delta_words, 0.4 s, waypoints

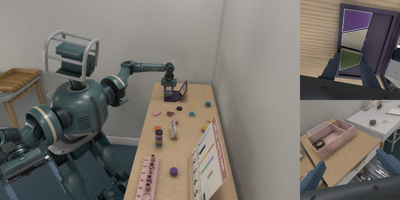R -329 559 439, 64 46 -61, -69 0 -72, 110. L 136 796 1488, 0 100 0, 97 0 -22, 42. Base. Camera 831, 0 50 87, 100 1 0

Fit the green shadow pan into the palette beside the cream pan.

L right 1 down 10 close 4
